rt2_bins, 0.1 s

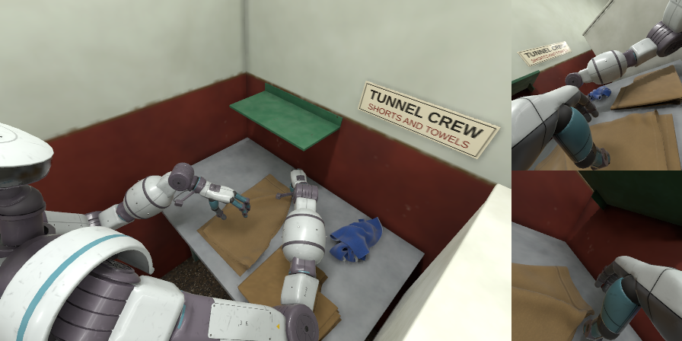R 864 -374 66, 36 12 -92, 88 28 38, 74, tips 22 11 153, 30 106 154, 5 106 154. L 573 -208 123, 9 -36 -93, -28 88 -38, 74, tips 21 -11 153, 30 -105 155, 5 -105 154. Base. Camera -3 -545 952, 69 29 -67, 39 -92 0

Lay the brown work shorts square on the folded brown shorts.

0 126 128 132 128 128 124 95 128 128 128 128 128 128 128 128 128 130 129 129 130 128 132 96 128 128 128 128 128 128 128 128 128 128 128 128
